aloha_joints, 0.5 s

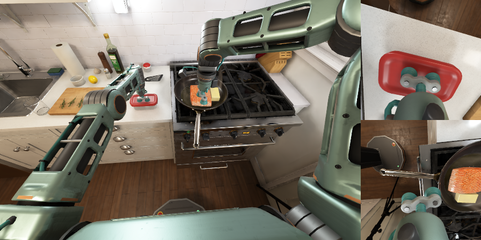R joints 137 12 45 96 52 -42 70, 539 -130 1159, -1 0 -100, 99 17 -1, 40. L joints 95 -6 9 25 24 -68 -15, 740 180 976, -1 0 -100, 0 100 0, 40. Torso joints 761. Camera 125 -6 1554, 61 -5 -79, -7 -100 0
[1.650, -0.111, 0.162, 0.442, 0.412, -1.192, -0.264, 1.00, 2.387, 0.209, 0.785, 1.682, 0.912, -0.735, 1.230, 1.00, 0.761]

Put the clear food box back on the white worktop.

[1.951, -0.047, 0.287, 0.839, 0.535, -1.076, -0.329, 1.00, 2.387, 0.209, 0.785, 1.683, 0.912, -0.735, 1.230, 1.00, 0.761]
